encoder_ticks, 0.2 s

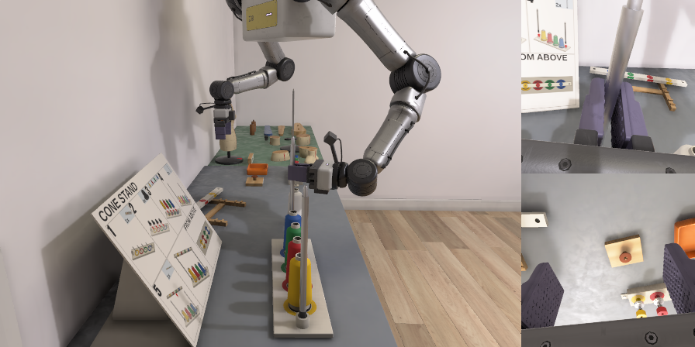R joints -48 24 -1 132 15 -82 51, 110 -299 211, 0 0 -100, -57 -82 0, 94. L joints -45 20 11 91 141 -67 46, 155 313 216, 70 -71 1, -71 -70 0, 11. Torso joints 675. Base. Camera 659 1133 497, -43 -86 -29, -89 45 -1
1498,2316,2034,3555,2215,1117,2629,94,1532,2273,2176,3080,3647,1286,2566,11,675,0,0,2048

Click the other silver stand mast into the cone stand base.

1498,2316,2035,3555,2215,1117,2629,94,1540,2270,2172,3064,3646,1280,2561,0,675,0,0,2048
